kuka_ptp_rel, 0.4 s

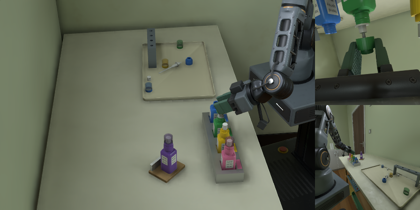R joints -49 26 110 -67 67 -49, 467 224 145, 66 -54 -53, 64 77 2, 27. Torso joints 408. Base. Camera 1086 1373 1082, -27 -76 -58, -93 36 -3

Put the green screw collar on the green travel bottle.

PTP_REL {A1 0.09, A2 2.04, A3 0.36, A4 -1.05, A5 -0.96, A6 2.43}
GRIP(0.4)
